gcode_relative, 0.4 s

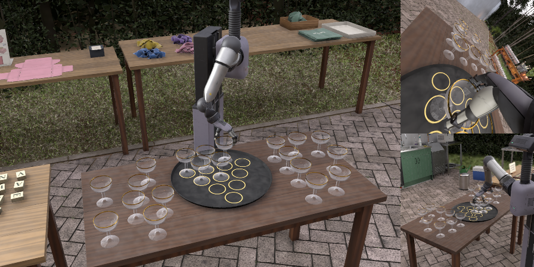R 188 -533 142, 0 0 -100, 100 6 0, 81, tips 12 -10 103, 18 83 105, 3 84 106, -11 84 102. Base. Camera 718 -2039 1055, -35 80 -48, 92 39 -3

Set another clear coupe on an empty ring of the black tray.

G91 G1 X-1.2 Y0.7 Z-21.1 A-0.1 B0.8 C0.0 S66.3
